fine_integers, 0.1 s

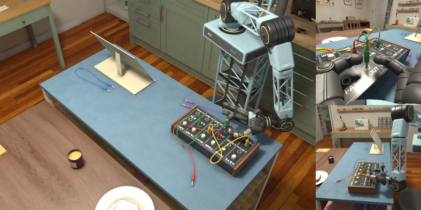R 461 459 98, 87 -49 -7, -50 -87 -1, 23, tips 0 -24 158, 30 125 157, 0 22 160, -30 125 157. Base. Camera 1332 1197 1325, -38 -60 -70, -84 54 0
46119,45855,9808,20037,-5412,18748,2299,0,-2420,15768,3034,12490,15674,0,2208,15990,-3034,12468,15670,0,0,0

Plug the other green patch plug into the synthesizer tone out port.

46204,45843,10035,20486,-5552,18359,2190,0,-2366,15779,3034,12445,15695,0,2124,15991,-3034,12423,15658,-6,1,4
